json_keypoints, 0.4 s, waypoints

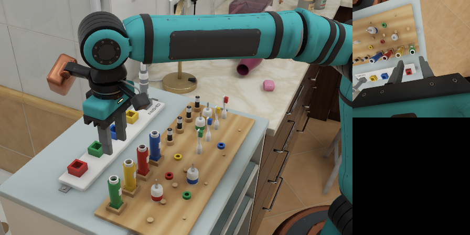R 481 567 200, -1 0 -100, -21 98 0, 41. Camera -32 1012 735, 51 -64 -58, -78 -63 1
{"arm": {"points": [482.2, 567.9, 320.2, 487.7, 537.7, 200.3, 474.9, 596.9, 200.1]}}

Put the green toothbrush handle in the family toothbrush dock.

{"arm": {"points": [490.7, 572.2, 217.5, 497.2, 542.4, 97.6, 483.9, 601.4, 97.4]}}
